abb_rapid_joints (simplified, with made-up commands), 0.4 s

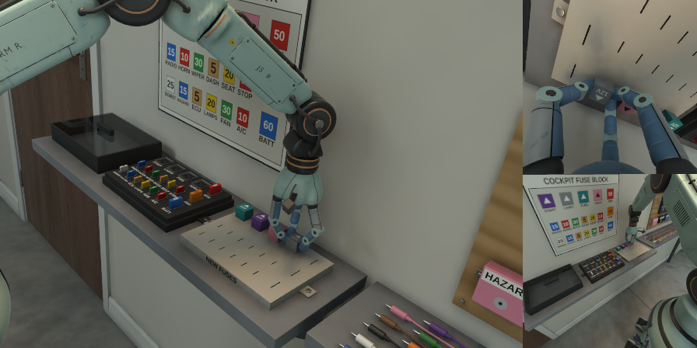R joints 42 47 76 6 52 -120, 432 -411 42, 0 0 -100, 27 96 0, 15, tips 0 -33 146, 4 4 145, -5 4 146. Torso joints 284. Base. Camera -297 -698 552, 80 40 -44, 49 -86 11
MoveAbsJ [42.3,46.8,76.4,6.1,51.6,-120.2], v10, fine, tool0;
g_MoveTo 14.6;
Set_thumb [0.0,-33.0,145.5];
Set_index [4.4,4.3,145.2];
Set_middle [-5.1,4.3,145.6];
Set_torso [283.7];
Set_base [0.0,0.0,0.0];

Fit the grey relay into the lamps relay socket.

MoveAbsJ [42.5,43.9,75.8,5.9,55.0,-120.0], v100, fine, tool0;
g_MoveTo 35.6;
Set_thumb [0.0,3.7,126.2];
Set_index [-32.0,-19.1,103.9];
Set_middle [31.2,-18.0,104.2];
Set_base [0.0,-0.1,0.0];
